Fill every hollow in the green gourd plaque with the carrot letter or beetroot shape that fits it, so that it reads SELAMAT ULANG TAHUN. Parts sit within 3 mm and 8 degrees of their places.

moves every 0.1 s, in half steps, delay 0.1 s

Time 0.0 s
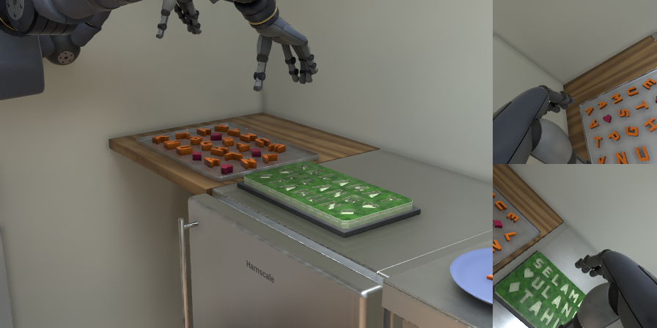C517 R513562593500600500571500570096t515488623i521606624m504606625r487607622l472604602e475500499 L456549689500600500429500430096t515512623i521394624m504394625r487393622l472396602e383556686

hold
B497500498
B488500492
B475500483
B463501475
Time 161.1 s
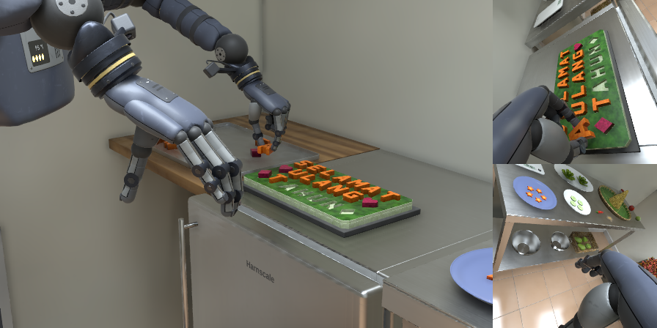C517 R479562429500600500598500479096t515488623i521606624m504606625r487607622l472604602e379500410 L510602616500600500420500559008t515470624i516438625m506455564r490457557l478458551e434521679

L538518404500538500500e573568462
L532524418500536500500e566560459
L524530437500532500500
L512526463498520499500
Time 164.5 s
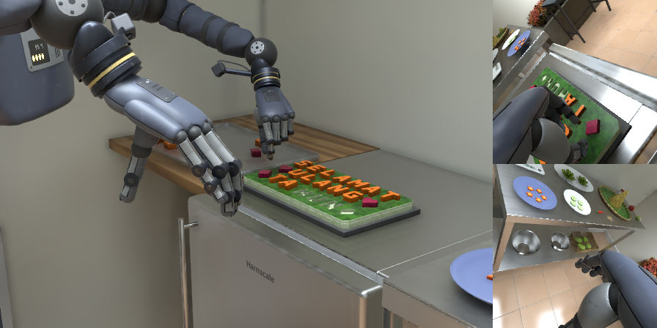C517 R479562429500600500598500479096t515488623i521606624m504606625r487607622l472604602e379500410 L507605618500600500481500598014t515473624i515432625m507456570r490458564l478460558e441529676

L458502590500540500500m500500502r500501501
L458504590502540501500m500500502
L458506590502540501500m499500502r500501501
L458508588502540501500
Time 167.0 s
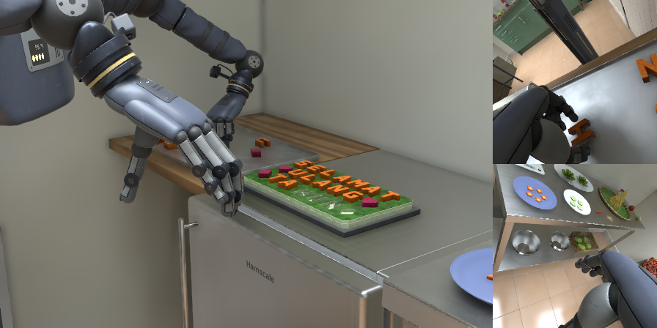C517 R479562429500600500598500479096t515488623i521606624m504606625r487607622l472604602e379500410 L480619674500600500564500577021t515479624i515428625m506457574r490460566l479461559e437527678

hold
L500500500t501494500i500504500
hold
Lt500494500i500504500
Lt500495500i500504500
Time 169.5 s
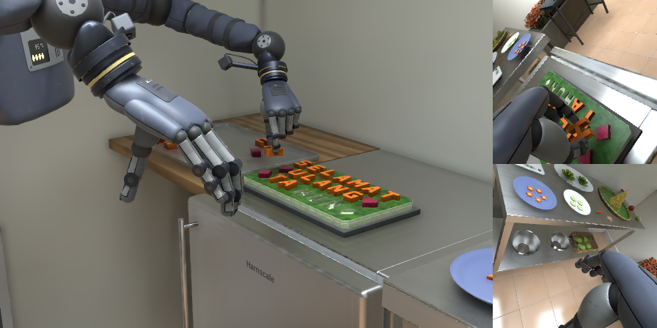C517 R479562429500600500598500479096t515488623i521606624m504606625r487607622l472604602e379499410 L513601610499600500477499597012t515472624i516433625m506455563r490458556l478458551e445532675

L544512407498466499500
L542518410500464500500
L537526424500466500500
L527534442500472500500
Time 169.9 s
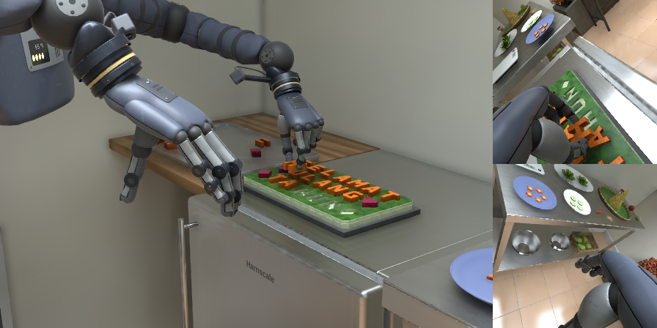C517 R479562429500600500598500479096t515488623i521606624m504606625r487607622l472604602e379499410 L523605590499600500453500588012t515472624i516433625m506455563r489458556l478458551e455541667

L516528469501482498500
L503518490
L499510502
L499504502
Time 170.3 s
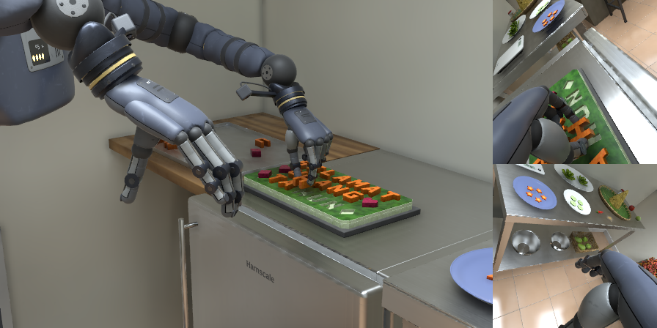C517 R479562428500600500598500479096t515488623i521606624m504606625r487607622l472604602e379499410 L526610584500600500444500583012t516472624i516433625m506455563r489458556l478458551e460546662

hold
hold
L499510502497502500500
L496520505
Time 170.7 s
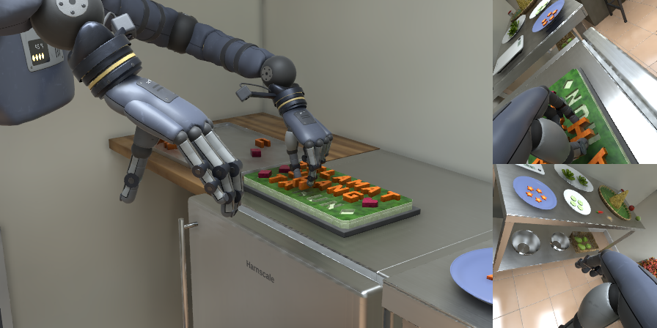C517 R479562428500600500598500479096t515488623i521606624m504606625r487607622l472604602e379499410 L526610584500600500444500583012t516472624i516433625m506455563r489458556l478458551e460546662

L496522505498500499500
L499516502
L501508498
hold
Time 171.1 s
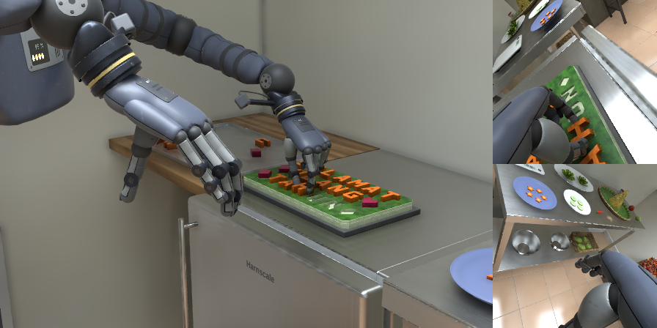C517 R479562429500600500598500479096t515488623i521606624m504606625r487607622l472604602e379499410 L525614585500600499444501583012t516472624i516433625m506455563r489458556l478458551e459548662

hold
hold
L499500502t500494499i501506499r500499500
Lt500498500i500502500r500499500
L500502500t500501500i500499500r500501500
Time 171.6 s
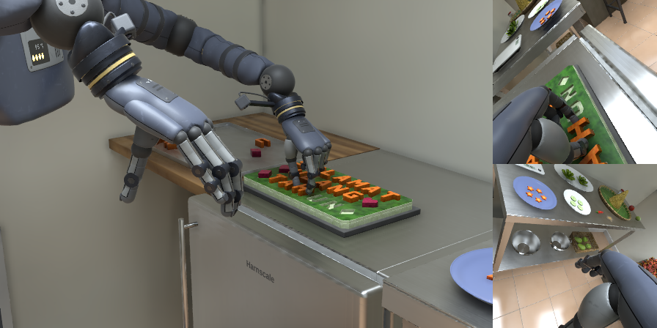C517 R479562429500600500598500479096t515488623i521606624m504606625r487607622l472604602e379499410 L525615585501600499444501583013t515472624i516433625m506455563r490457556l478458551e459548662

Lt500502500i500498500r500501500
L500498500t500502500i500498500
L500492500t500502500
L500478500t500502500m500500501
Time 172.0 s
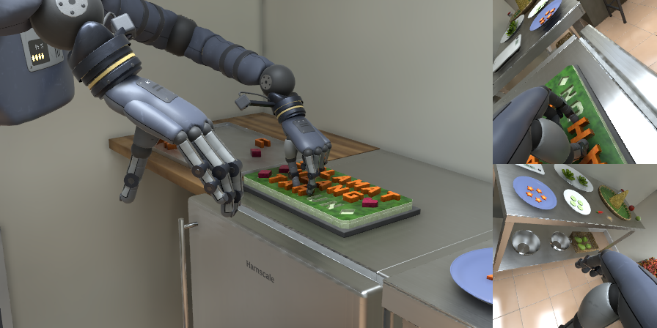C517 R479562428500600500598500479096t515488623i521606624m504606625r487607622l472604602e379499410 L525614585500600499444501583016t515474624i515431625m506455563r490458556l478458551e459548661

L496466505t500503500m500501505r500502503l500501501
L481464526500502500500i500499500m500500506r500501506l501502505
L464472553m500500506r500501505l501503505
L448482574500502500500m500500506l501502506
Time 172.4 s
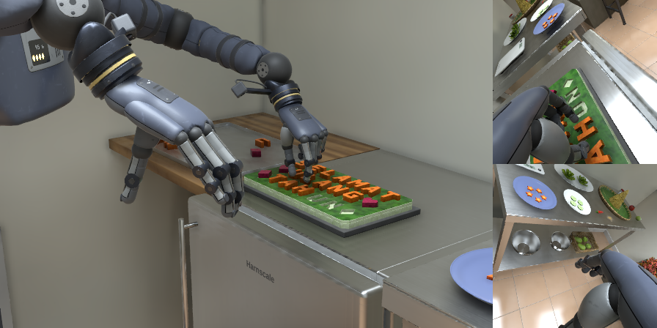C517 R479563428500600500598500479096t515488623i521606624m504606625r487607622l472604602e379499410 L523608588501600499445501583018t515476624i515430625m506456568r490460560l478460553e457545664

L442488585m500500502r500500502l500500503
L441492586499504502500m500500502r500500502l500499503
L439494585m500500502r500500502l500500502
L439496585502502501500t500501500r500500502
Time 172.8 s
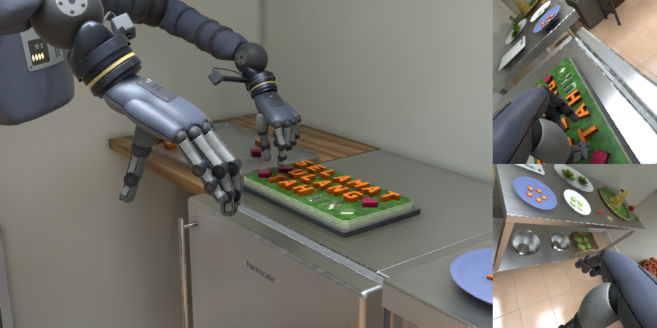C517 R479562429500600500598500479096t515488623i521606624m504606625r487607622l472604602e379499410 L510605606501600499447502585019t515477624i515429625m506456572r490460563l478460558e443532675

L439498585502502501500m500500502r500500502
L441500586r500500502l501500501
L440500588500504500500
L441500586e446448505
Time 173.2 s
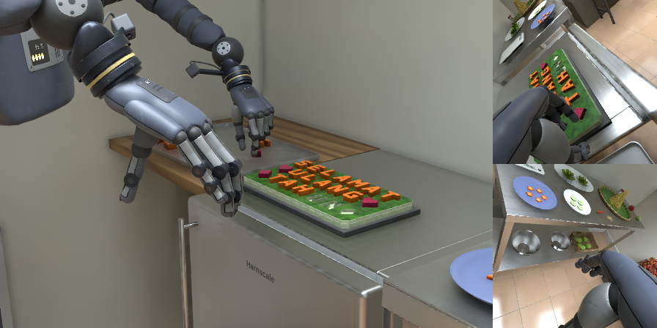C517 R479562429500600500598500479096t515488623i521606624m504606625r487607622l472604602e379499410 L496605625500600499448501585020t515477624i516429625m506456574r490460565l479461560e430516680

L441500586e439462504
L439502585499502502500e445470501
L439504585502504501500
L441504586502504501500
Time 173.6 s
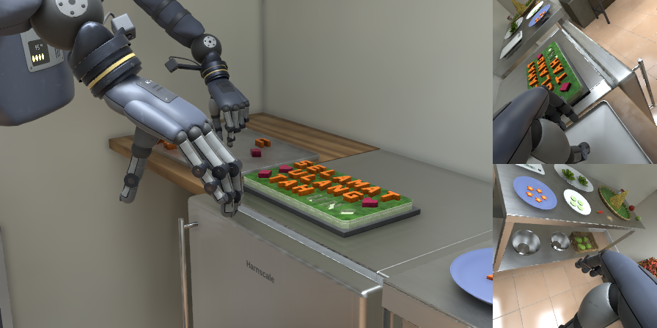C517 R479562429500600500598500479096t515488623i521606624m504606625r487607622l472604602e379500410 L483605643500600499449501586020t515478624i516429625m506456574r490460566l479461560e418506681

L441506586e443496499
L441506586500504500500e438510500
L441508586e436520499
L438510587e444528498
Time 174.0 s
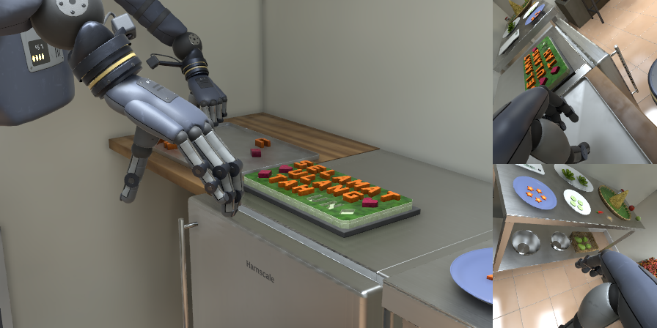C517 R479562428500600500598500479096t515488623i521606624m504606625r487607622l472604602e379500410 L470606662501600499451501587020t515478624i516429625m506456574r490460566l479461560e405504680

L439512585502502501500e449530496
L441512586502504501500e461528496
L444516583
L450520573e483528499
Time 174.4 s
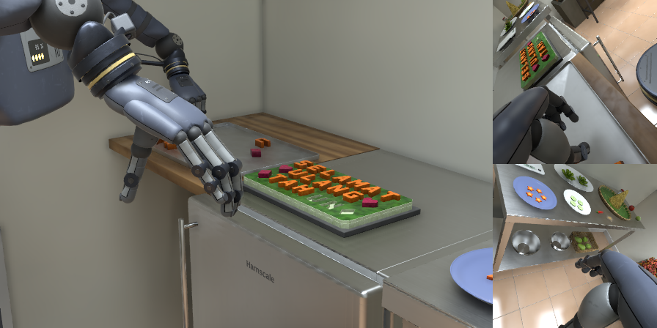C517 R479562429500600500598500479096t515488623i521606624m504606625r487607622l472604602e379499410 L456609680501600500453501588020t515478624i516429625m506456574r490460566l479461560e394511679

L458522559502502501500e486530498
L475520536
L490514515
hold
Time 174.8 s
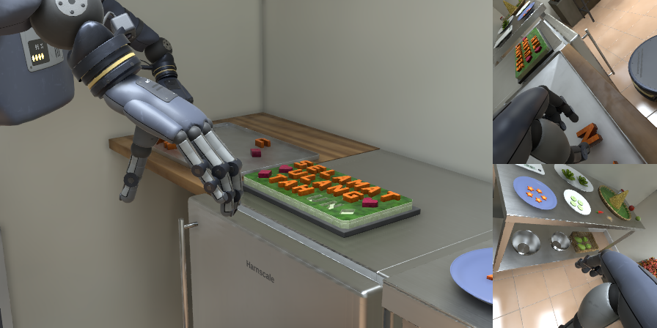C517 R479562429500600500598500479096t515488623i521606624m504606625r487607622l472604602e379499410 L449613691500600500454500589020t515478624i516429625m506456574r490460566l479461560e391516679

hold
hold
L500500500
L500502500t500501500i500499500
L500514500
